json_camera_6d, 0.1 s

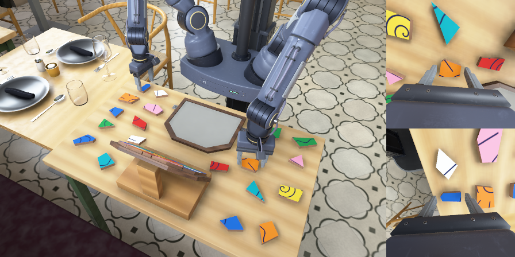R -210 -201 1232, 1 69 72, -56 60 -57, 70. L 194 111 938, 1 69 73, -99 -11 11, 68. Base. Camera 789, -1 -69 -72
{"right": {"position": [-0.210, -0.201, 1.232], "rotation": [0.831, 0.396, -0.391, -0.556, 0.603, -0.571], "gripper": 0.070}, "left": {"position": [0.194, 0.111, 0.938], "rotation": [-0.159, 0.717, -0.679, -0.987, -0.112, 0.114], "gripper": 0.068}, "base": [0.000, 0.000, 0.000]}

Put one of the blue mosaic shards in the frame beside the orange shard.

{"right": {"position": [-0.210, -0.200, 1.232], "rotation": [0.831, 0.396, -0.391, -0.556, 0.603, -0.572], "gripper": 0.070}, "left": {"position": [0.194, 0.118, 0.945], "rotation": [-0.159, 0.716, -0.679, -0.987, -0.111, 0.113], "gripper": 0.068}, "base": [0.000, 0.000, 0.000]}
